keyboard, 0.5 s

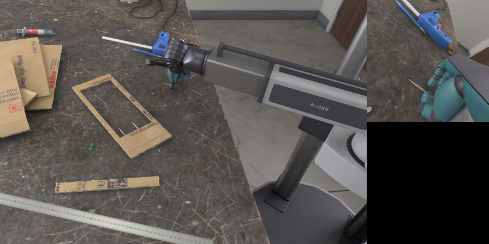R 17 713 912, 0 100 -1, 15 1 99, 0, tips 18 35 104, 19 61 104, 6 36 87, -9 31 79, -18 32 71. Camera 717, 5 70 71, 100 -7 0

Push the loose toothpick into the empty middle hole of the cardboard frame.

> f8 w2 i1
